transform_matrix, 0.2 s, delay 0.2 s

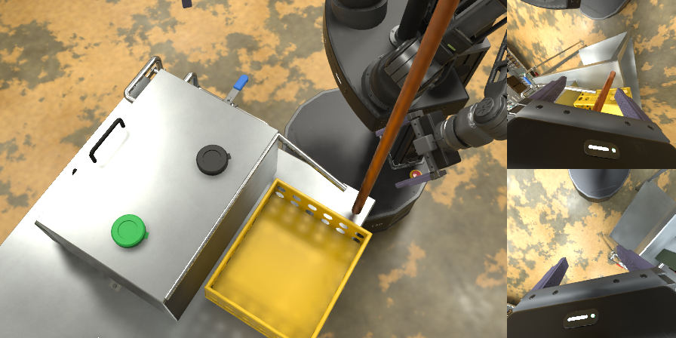R 548 -198 1068, 0 0 -100, 0 100 0, 110. L 188 414 1084, 49 -23 -84, -12 94 -32, 110. Camera 593 862 2167, -8 -41 -91, -97 23 -1
right matrix: -1.000 0.000 -0.003 0.548 0.000 1.000 0.000 -0.198 0.003 0.000 -1.000 1.068; gripper: 0.110
left matrix: -0.865 -0.121 0.488 0.188 -0.259 0.939 -0.226 0.414 -0.431 -0.322 -0.843 1.084; gripper: 0.110

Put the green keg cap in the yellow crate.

right matrix: -1.000 0.000 0.000 0.548 0.000 1.000 -0.001 -0.198 0.000 -0.001 -1.000 1.068
left matrix: -0.803 -0.031 0.595 0.200 -0.323 0.862 -0.391 0.364 -0.501 -0.506 -0.702 1.076
